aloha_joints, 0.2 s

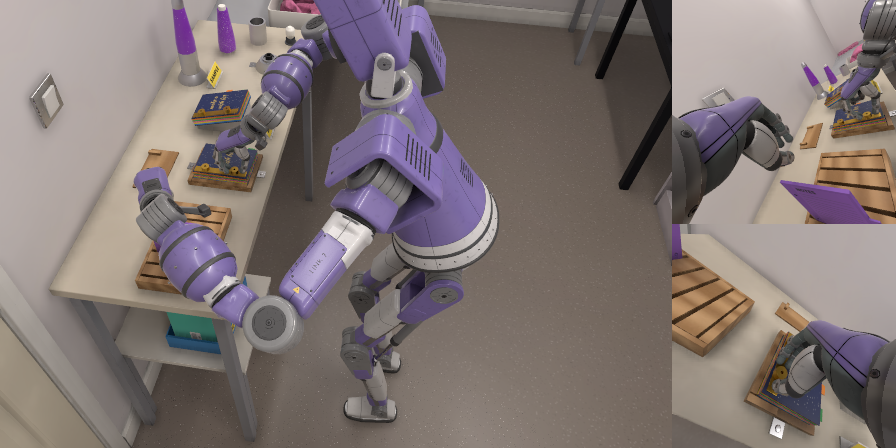R joints 83 49 -88 126 27 -80 83, 439 -122 910, 0 -1 -100, 100 -1 0, 26, tips 14 26 125, 24 66 125, 6 67 125, -10 41 60. L joints 63 56 -40 107 95 -44 -28, 518 127 1056, 24 -39 -89, -47 75 -46, 13, tips 15 -33 124, 24 -61 125, 7 -61 125, -10 -40 66. Torso joints 476. Base. Camera 27 939 2012, 8 -64 -77, -99 -15 2
[1.107, 0.978, -0.706, 1.874, 1.660, -0.775, -0.497, 0.14, 0.015, -0.033, 0.124, 0.024, -0.061, 0.125, 0.007, -0.061, 0.125, -0.010, -0.040, 0.066, 1.440, 0.857, -1.535, 2.204, 0.477, -1.390, 1.449, 0.27, 0.014, 0.026, 0.125, 0.024, 0.066, 0.125, 0.006, 0.067, 0.125, -0.010, 0.041, 0.060, 0.476, 0.000, 0.000, 0.000]

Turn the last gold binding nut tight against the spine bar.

[1.109, 0.978, -0.705, 1.875, 1.659, -0.776, -0.494, 0.14, 0.015, -0.033, 0.124, 0.024, -0.061, 0.125, 0.006, -0.060, 0.125, -0.010, -0.040, 0.066, 1.548, 0.992, -1.628, 2.159, 0.668, -0.931, 0.935, 0.26, 0.015, 0.027, 0.125, 0.024, 0.066, 0.125, 0.007, 0.067, 0.125, -0.010, 0.040, 0.065, 0.476, 0.000, 0.000, 0.000]
